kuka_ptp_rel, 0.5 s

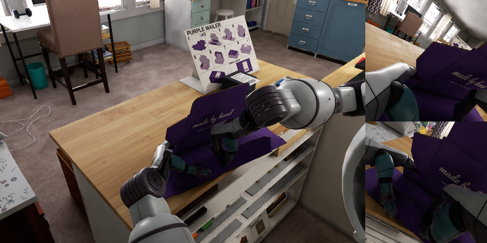R joints 57 39 -67 133 24 -100 77, 499 -51 51, -9 1 -100, 99 -6 -9, 0, tips 22 50 153, 30 69 155, 6 66 154. L joints 19 22 -13 111 70 -58 31, 574 20 51, -20 -89 -42, -98 19 8, 119, tips 25 31 142, 30 -143 144, 6 -146 144. Torso joints 533. Base. Camera 99 492 652, 61 -56 -57, -68 -74 0

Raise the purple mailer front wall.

R: PTP_REL {A1 -1.18, A2 0.78, A3 -4.17, A4 3.27, A5 -11.12, A6 0.23, A7 2.26}
R: SET_index({index_x -0.1, index_y -1.4, index_z -1.3})
L: PTP_REL {A1 -1.32, A2 -0.68, A3 0.71, A4 0.43, A5 -0.15, A6 2.82, A7 -2.52}
L: SET_thumb({thumb_x -1.0, thumb_y 7.5, thumb_z -3.9})
L: SET_index({index_x -0.1, index_y -5.1, index_z -2.4})
L: SET_middle({middle_x -0.8, middle_y -2.7, middle_z -1.1})
